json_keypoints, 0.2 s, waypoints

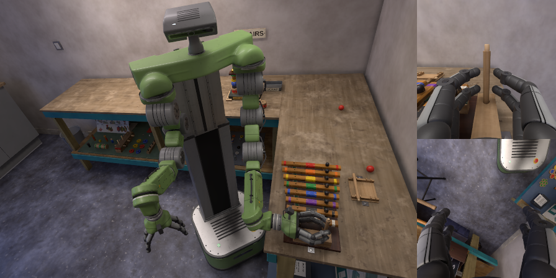R 387 -361 101, 0 0 -100, 0 100 0, 126, tips 18 -74 147, 18 74 147, -18 74 147, -18 -74 147. L 627 168 96, 63 78 1, 78 -63 -1, 22, tips 19 19 147, 18 -19 147, -18 -19 147, -18 19 146. Base. Camera 963 -277 955, -75 21 -62, 38 91 -15
{"right": {"points": [387.4, -361.6, 221.5, 387.2, -434.5, 101.4, 387.2, -288.4, 101.5], "thumb": [18.4, -73.8, 146.7], "index": [18.4, 73.7, 146.7], "middle": [-18.4, 73.7, 146.7], "ring": [-18.4, -73.7, 146.7]}, "left": {"points": [552.2, 74.4, 95.3, 643.8, 154.8, 95.9, 610.7, 181.3, 96.3], "thumb": [18.5, 19.3, 146.6], "index": [18.4, -19.1, 146.7], "middle": [-18.4, -19.1, 146.9], "ring": [-18.4, 18.9, 146.3]}, "base": [0.0, 0.0, 0.000]}

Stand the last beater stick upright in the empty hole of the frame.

{"right": {"points": [387.5, -361.5, 221.5, 387.1, -434.6, 101.4, 387.1, -288.5, 101.5]}, "left": {"points": [552.2, 74.3, 95.4, 643.9, 154.6, 95.9, 610.7, 181.2, 96.3], "thumb": [18.5, 18.5, 146.6], "index": [18.4, -19.0, 146.7], "middle": [-18.4, -18.4, 146.8], "ring": [-18.4, 19.0, 146.2]}, "base": [0.0, 0.1, 0.000]}
